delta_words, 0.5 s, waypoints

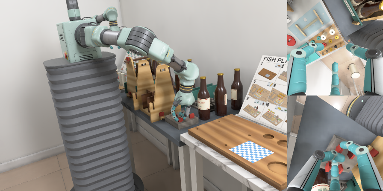R 130 487 1052, -16 98 11, -40 -17 90, 25, tips 0 16 123, 20 11 148, -19 11 148. L -222 189 1796, 1 100 -2, 43 -3 -90, 63, tips 0 39 147, 34 -20 147, -34 -20 147. Base. Camera 538, -4 31 95, 99 11 0

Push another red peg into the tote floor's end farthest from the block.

R left 10 up 89 away 9 ccw 9 tipright 2 close 15t500499500i497499499m503500499 L right 0 close 1t500501500i500499500m499500500 B500500500
